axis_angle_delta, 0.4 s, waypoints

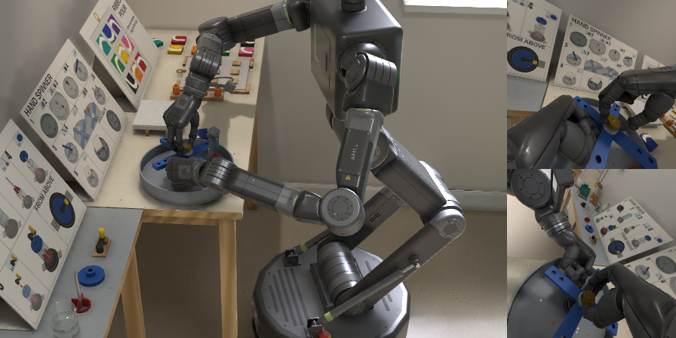R 457 50 107, 0 0 -100, 76 65 0, 23, tips 15 28 124, 24 66 125, 6 65 125, -10 41 58, -21 40 53. L 466 84 74, -15 -85 -50, -98 18 0, 0, tips 21 -44 80, 19 -39 121, 6 -44 74, -10 -41 66, -22 -39 60. Base. Camera 570 1677 1162, -15 -81 -57, -98 18 0

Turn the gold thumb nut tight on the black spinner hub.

right position: -0.1 0.1 0.0; rotation: -0.01 -0.03 -1.00 13.5; gripper: 0.6; thumb: 0.4 1.0 -0.2; index: -0.2 -0.7 -0.1; middle: 0.0 -0.4 -0.1; ring: 0.0 0.2 -0.2; little: 0.0 0.1 -0.1
left position: -0.2 -0.1 -0.1; thumb: 0.0 0.0 0.0; index: 0.0 0.0 0.0; middle: 0.0 0.0 0.0; ring: 0.0 0.1 0.0; little: 0.0 0.0 0.0
base: 0.0 0.0 0.0
